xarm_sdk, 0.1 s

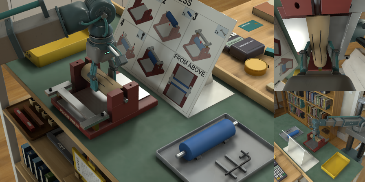R 642 -228 87, 0 0 -100, -100 -1 0, 49. Base. Camera 70 -1090 832, 50 62 -60, 78 -62 0
arm.set_servo_cartesian([642.4, -228.1, 86.6, 179.8, -0.1, -89.6])
arm.set_gripper_position(431)
base.move(0.0, 0.0, 0.0)

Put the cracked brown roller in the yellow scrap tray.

arm.set_gripper_position(342)
base.move(0.1, 0.0, 0.0)
